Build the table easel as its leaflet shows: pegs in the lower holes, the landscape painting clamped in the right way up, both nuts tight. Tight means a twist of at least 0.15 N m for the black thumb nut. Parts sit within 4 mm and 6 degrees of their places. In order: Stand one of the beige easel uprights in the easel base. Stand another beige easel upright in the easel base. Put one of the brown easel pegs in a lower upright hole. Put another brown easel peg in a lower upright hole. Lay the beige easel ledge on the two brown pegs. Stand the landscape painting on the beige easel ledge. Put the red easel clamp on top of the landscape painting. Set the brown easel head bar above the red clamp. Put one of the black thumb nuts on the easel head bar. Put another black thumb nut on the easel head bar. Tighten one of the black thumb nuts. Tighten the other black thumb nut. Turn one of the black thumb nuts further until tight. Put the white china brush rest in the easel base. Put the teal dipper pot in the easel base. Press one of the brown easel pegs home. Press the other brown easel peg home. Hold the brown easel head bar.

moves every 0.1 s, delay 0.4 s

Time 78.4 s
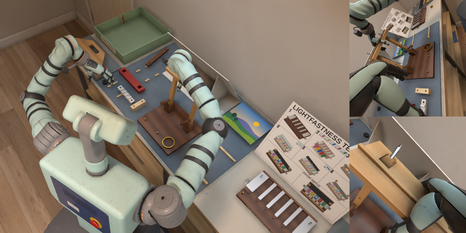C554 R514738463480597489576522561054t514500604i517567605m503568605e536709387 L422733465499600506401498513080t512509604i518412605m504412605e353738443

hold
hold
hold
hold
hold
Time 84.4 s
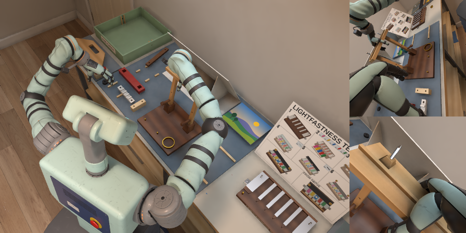C554 R514737463480597489576522561050t514503604i517565604m504566605e536709387 L422733465499600506401498513080t512509604i518412605m504412605e353738443

Rt500503501i500499501m500503501
Rt501503501i500500501m500503501
Rt501503501
Rt501505501
Rt501509501i499495500m500500499
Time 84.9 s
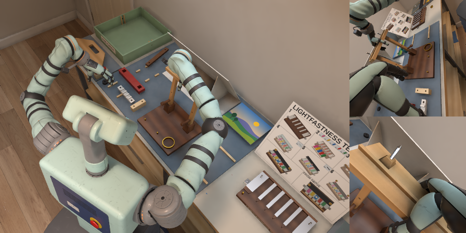C554 R514737463480597489576522561053t513501604i518567605m504567605e536709387 L422733465499600506401498513080t512509604i518412605m504412605e353738443

Rt501515501i499492499m500498499
Rt501521500i499488498m500496499
Rt501517501i500491499
Rt500512501i500494500m500499500
Rt500506501i500497501m500502501
Rt500504501i500499501m500503501
Rt500503501
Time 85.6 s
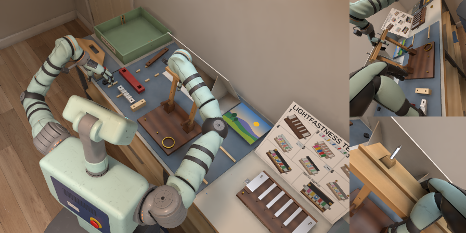C554 R514737463480597489576522561047t514505604i517564604m504565604e536709387 L422733465499600506401498513080t512509604i518412605m504412605e353738443

Rt500503501i500498500m500502500
Rt500503501i500499500m500502500
Rt501507501i500497500m500501500
Rt501512501i500494500m500498500
Rt501520500i500489499m500496499
Rt501521500i500488499m500495499
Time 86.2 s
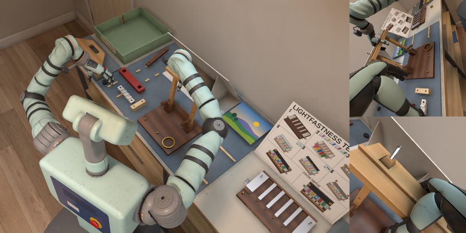C554 R514737463480597489576522561056t514499604i517568605m504569605e536709387 L422733465499600506401498513080t512509604i518412605m504412605e353738443

Rt501514500i500492499m500498499
Rt500508501i500496500m500501500
Rt500503501i500498500m500503500
Rt500502502i500499501m500503501
Rt500501501i500500501m500503501
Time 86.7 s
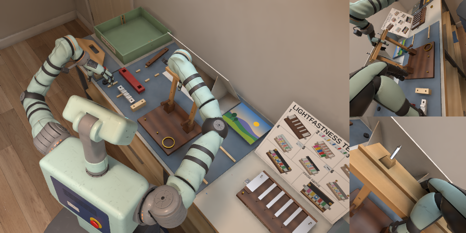C554 R514738463480597489576522561046t514506604i518564604m504565604e536709387 L422733465499600506401498513080t512509604i518412605m504412605e353738443

Rt500502501i500500501
Rt501506501i499498500
Rt501513501i499493499m500498499
Rt501521500i499488498m500496499
Rt501524500i500486498m500494499
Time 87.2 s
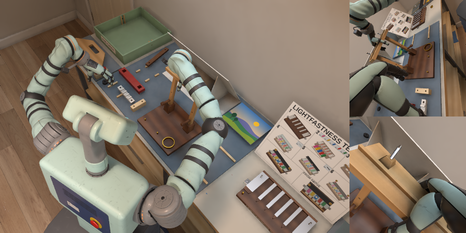C554 R514738463480597489576522561057t514499604i518568605m504568605e536709387 L422733465499600506401498513080t512509604i518412605m504412605e353738443

Rt501517500i500491499m500497500
Rt500508501i500496500m500501500
Rt500503501i500499501m500504501
Rt500501501i500500501m500504501
Rt500501501i500500501m500503501
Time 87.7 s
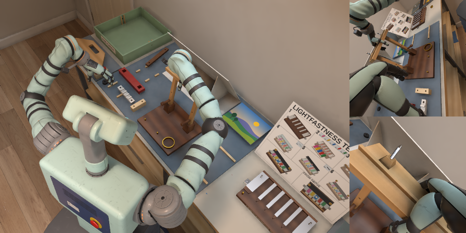C554 R514738463480597489576522561044t514506604i517563604m504563604e536709387 L422733465499600506401498513080t512509604i518412605m504412605e353738443

Rt500501501m500502500
Rt500503501
Rt501509501i500495500m500500499
Rt501518500i500491499m500497499
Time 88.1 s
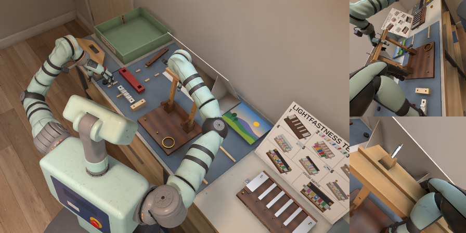C554 R514738463480597489576522561056t514500604i517568605m504568605e536709387 L422733465499600506401498513080t512509604i518412605m504412605e353738443

Rt501527499i500485498m500494499
hold
Rt500513500i500491499m500498500
Rt500505501i500496500m500502500
Rt500500501i500498501m500504501
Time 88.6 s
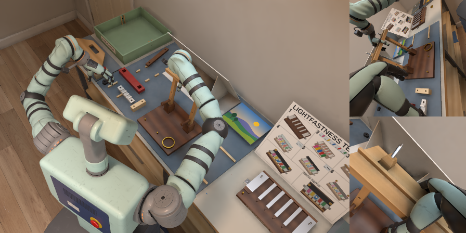C554 R514738463481598489576522561044t514507604i517564604m504564604e536709387 L422733465499600506401498513080t512509604i518412605m504412605e353738443

Rt500499501i500500501m500504501
Rt500500501i500500501m500503501
Rt500501500m500503500
Rt501503501
Rt501510501i499495500m500499500
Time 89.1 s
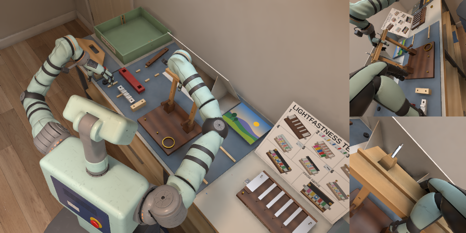C554 R514738463481598490576522561050t514504604i518566605m504566605e536709387 L422733465499600506401498513080t512509604i518412605m504412605e353738443

Rt501516501i499491499m500496500
Rt501523500i499486498m500494499
Rt501518500i500488499m500496499
Rt500511501i500493500m500500499
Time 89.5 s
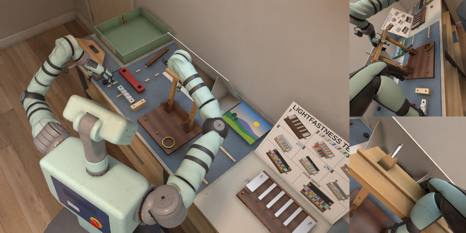C554 R514738463481598489576522562054t514501605i517567605m504568605e536709387 L422733465499600506401498513080t512509604i518412605m504412605e353738443

Rt500504500i500497500m500503500
Rt500501501i500498501m500504501
Rt500501500i500499500
Rt500500501i500499501m500503501
Rt500503500i500498500m500501500
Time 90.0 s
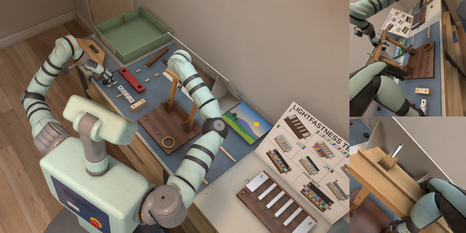C554 R514738463481598490576522561048t514505605i517565605m504565604e536709387 L422733465499600506401498513080t512509604i518412605m504412605e353738443

Rt500507501i500496500
Rt500514500i500492499m500497499
Rt501518500i500489499m500496499
Rt500516500
Rt500508501i500495500m500499500
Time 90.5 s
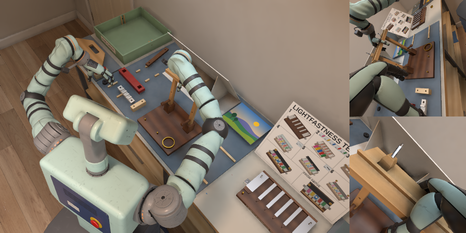C554 R514738463481598490576522562054t514501604i517567605m504568605e536709387 L422733465499600506401498513080t512509604i518412605m504412605e353738443

R500498498t500501500i500499500m500501500
R500497497t500498500i500501500m500502500
R500495497t500498500i500502500m500503500
R500494498501500499500t500498500i500502500m500503500
R500490499502499496500t500498500i500502500m500504500
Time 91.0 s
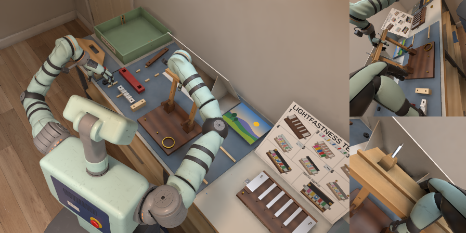C554 R514738463481598490576522561047t514505604i518565605m504565604e536709387 L422733465499600506401498513080t512509604i518412605m504412605e353738443

R500485500503499494500t500496500i500505500m500507500
R501482500503500493500t500490500i500515500m500514501
R501481500503499492500t499487498i500518500m500518501
R501484500502499494500t499493498i500511500m500512500
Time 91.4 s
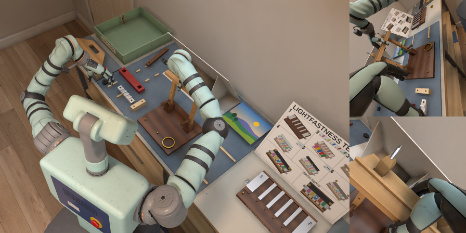C554 R514737463482598490576520562054t514502604i518569605m504568604e536708386 L422733465499600506401498513080t512509604i518412605m504412605e353738443

R502489500t499500500i500504500m500505500
R502493499501500499500i500499500
Rt500502501
hold
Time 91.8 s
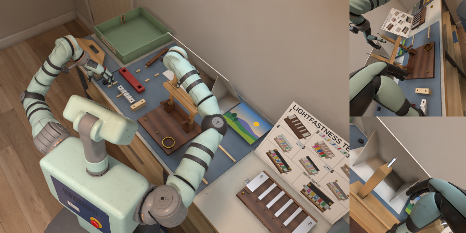C554 R515729464494600494577508563081t513489603i518588605m503586605e534703387 L422733465499600506401498513080t512509604i518412605m504412605e353738443

hold
hold
hold
hold
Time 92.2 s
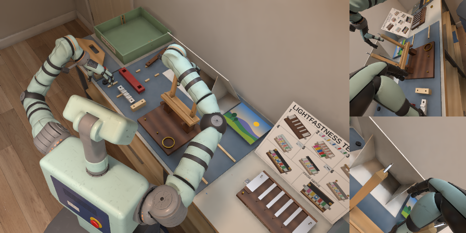C554 R515728464495600495577507564081t513492604i518587605m503587605e534703387 L422733465499600506401498513080t512509604i518412605m504412605e353738443

hold
R503494496499496500500t500505501i500493501m500495500
R508487494498492499500t500510501i500487501m500490500
R517478490497485497500t500512500i500487500m500488500
R524470487495478496500t500510500i500490500m500488500
R527465485494475496500t500508499i500490500m500488500
R528464485494473495500t500510500i500488500m500488500
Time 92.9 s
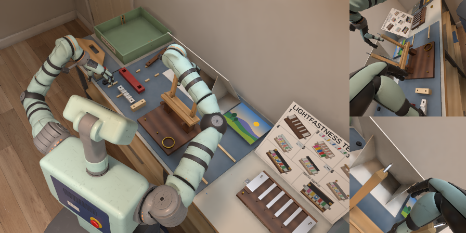C554 R516726463495600494574508567076t513495605i518583605m503584605e536702386 L422733465499600505401498513080t512509604i518412605m504412605e353738443

R529468485494473495500t500511500i500489500m500488500
R529473484494473495500t500511500i500495500m500495500
R528480482494472495500t500501500m500499500
R528487481494472495500t500509498i500491498m500495499
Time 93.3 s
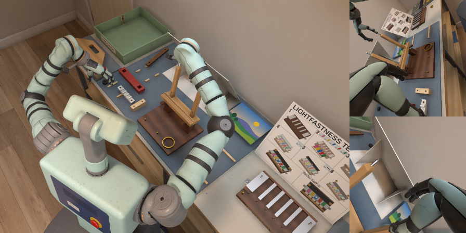C554 R529711457506599486544510589045t513509605i518566606m503567605e542698381 L422733465499600506401498513080t512509604i518412605m504412605e353738443

R529496480493473495500t500501500i500498500m500497500e510509493
R529503479493473495500t500507499i500495499m500497499
R529512478494473495500t501517495i500491497m500494498
R528519477494473495500t500500501i500502500m500501500
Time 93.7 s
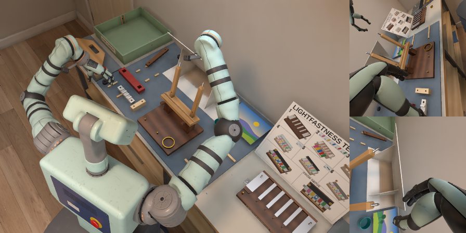C554 R542703450521596483504517599030t513517605i518559605m504561605e547697376 L422733465499600506401498513080t512509604i518412605m504412605e353738443

R527525477493473495500t500495501m500502501
R526530478493473495500
R524534481493473495500i500503501
R521535484493473495500e506529493
